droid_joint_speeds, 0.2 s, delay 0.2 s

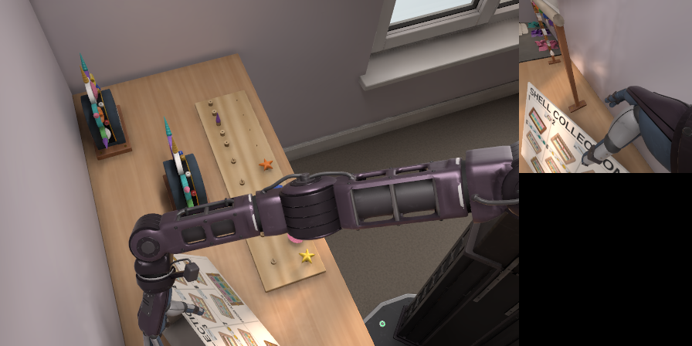R joints 34 60 3 24 82 -80 -39, 396 -568 294, -8 51 -86, 97 -16 -18, 81, tips 12 -10 103, 20 89 104, 6 89 105, -8 34 58, -18 33 51. Torso joints 880. Base. Camera 562 -336 1215, -49 -24 -84, -44 90 0

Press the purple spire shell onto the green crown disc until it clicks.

[-0.18, 0.07, 0.09, 0.29, 0.06, -0.06, 0.20, 0.01, 0.000, 0.032, 0.009, -0.001, -0.027, 0.008, 0.001, -0.022, -0.001, 0.000, 0.000, 0.000, 0.000, 0.000, 0.000, 0.000, 0.000, 0.000, 0.00]
